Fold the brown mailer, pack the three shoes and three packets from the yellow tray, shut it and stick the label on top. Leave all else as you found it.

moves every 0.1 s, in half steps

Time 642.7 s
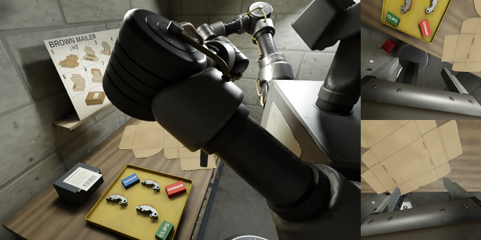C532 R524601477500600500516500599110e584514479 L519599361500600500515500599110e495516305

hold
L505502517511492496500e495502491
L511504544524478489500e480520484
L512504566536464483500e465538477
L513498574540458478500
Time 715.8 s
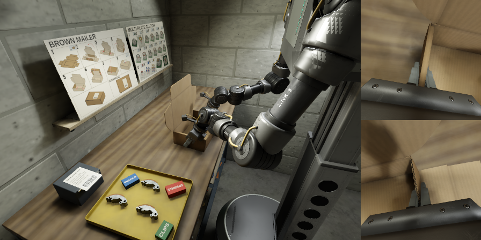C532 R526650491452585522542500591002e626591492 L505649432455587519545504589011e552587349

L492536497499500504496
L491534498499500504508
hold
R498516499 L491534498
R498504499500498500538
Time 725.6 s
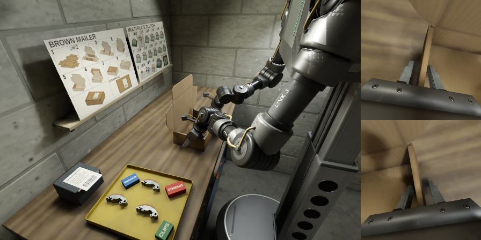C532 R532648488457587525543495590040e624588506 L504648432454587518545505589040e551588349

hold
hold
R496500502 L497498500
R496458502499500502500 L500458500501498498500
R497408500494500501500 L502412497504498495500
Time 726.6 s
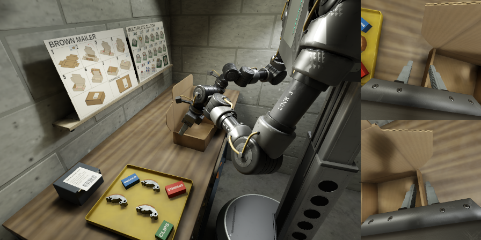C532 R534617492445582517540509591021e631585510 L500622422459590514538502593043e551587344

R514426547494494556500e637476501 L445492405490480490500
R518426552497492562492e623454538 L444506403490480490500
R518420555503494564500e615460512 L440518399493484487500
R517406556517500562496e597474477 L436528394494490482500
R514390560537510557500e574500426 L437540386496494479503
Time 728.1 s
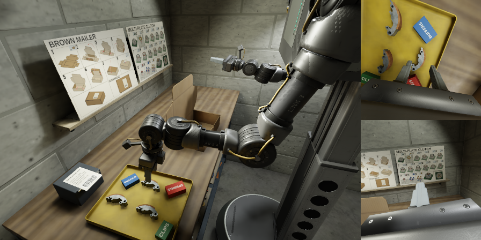C532 R542564518411489545546488588000e665583488 L471636371487599503525500597046e555588355

hold
hold
R504498498 L501500498
R506498499
L503500500
hold
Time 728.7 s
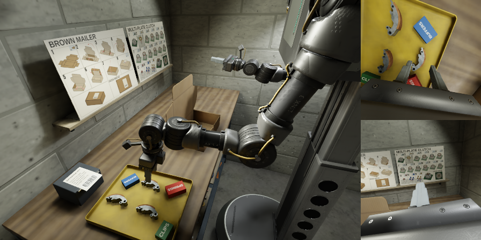C532 R542564518412489545546488588000e665583488 L471636371487599503525500597046e555588355

hold
hold
L496532499
L493562499500502500500
L492574501
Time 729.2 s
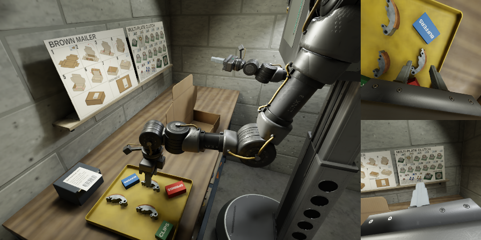C532 R542564518412489545546488588000e665583488 L471643371487599503525500597046e554588356

L492560501
L496536499
hold
hold
L502500501499500502470
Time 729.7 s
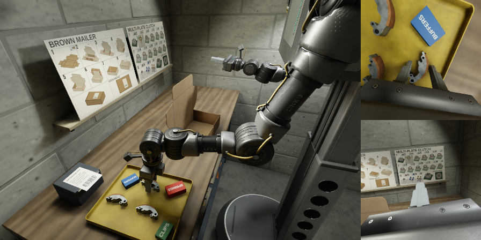C532 R542564518412489545546488588000e665583488 L470649371487599503525500597046e553588357

hold
L500500500500500500500
hold
hold
hold
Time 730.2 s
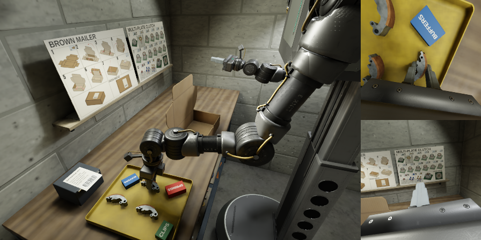C532 R542564518412489545546488588000e665583488 L470649371487599503525500597023e554588357

hold
L500500500500500500490
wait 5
Le497502488
L497500500
L498500499e493500479
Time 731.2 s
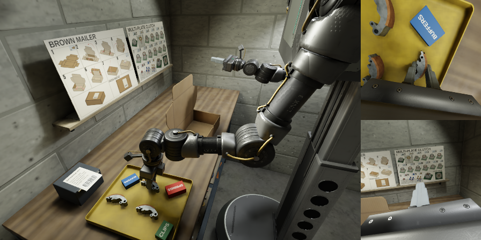C532 R542564518412489545546488588000e665583488 L470649371487599503525501597023e553588355

L500480503502502501500e500500487
L503436505503506505500
L510398520505508509500
L527394549507510511500
L547414580507510511500
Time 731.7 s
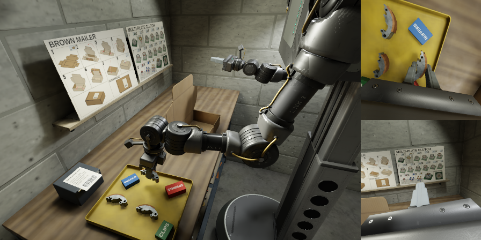C532 R542564517412489545546487588000e665583488 L471637373483598506529499596023e557589357

L558440601505512509500
L563458611505510509500
L565466615507510511500
L568472614508510509500
L567476619508510509500
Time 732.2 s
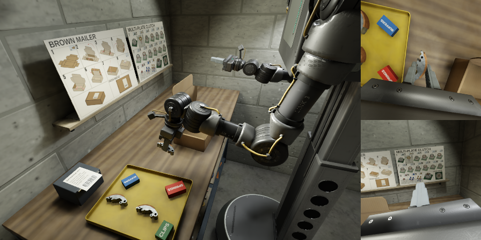C532 R542564518412489545546488588000e665583488 L486624400474596513538497593023e568591360

L563484621511508506500
L562492625515508504500
L561500627518506504500
L562506628518506504500
L552518618513506500500
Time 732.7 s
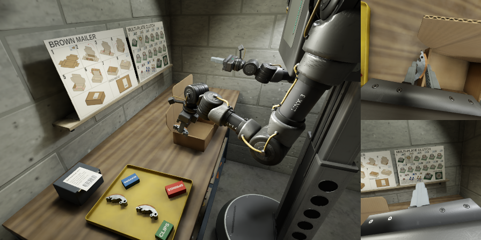C532 R542564518412489545546488588000e665583488 L501622429471593524543490590023e568591360

L535548601501504493500
L513580577487502484500
L494606543475500480500
L489610517470500479500
L493594499472500483500
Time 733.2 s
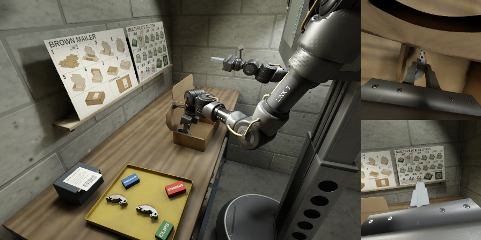C532 R542564518412489545546488588000e665583488 L505638445481597517544493590023e558586373

L498564496481500488500e464478533
L501530496
hold
hold
hold
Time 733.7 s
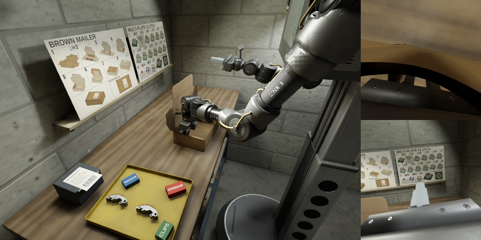C532 R542564518412489545546488588000e665583488 L504650444488599506543500590023e554584377

L500500500500500500510
hold
hold
hold
L500496500
L505458497503500505500
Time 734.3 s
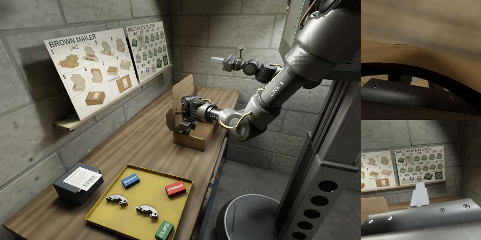C532 R542564518412489545546488588000e665583488 L504649444488599506543500590033e554584377

L512406494510502510500
L516374477514502514500
L512376456514500514503
L488412422506492512500
L460452392498486509504
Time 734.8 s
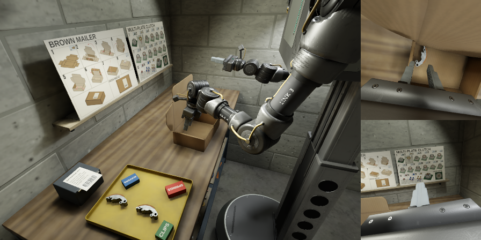C532 R543564518412489545546488588000e665583488 L506625437478596515543496590035e561589367

L436482371492482507500
L428494365491480505500
L425502369490482503500
L421508374493482499504
L415516385497484495500
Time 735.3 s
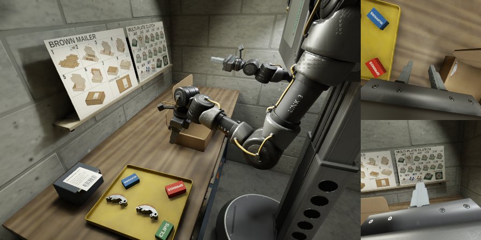C532 R542564517411489545546488588000e665583488 L489623407473596506530502595041e561590355

L408522387498484493500
L405526392501484493500
L403526393501484493503
L406526393499486492500
L406524393499486492500
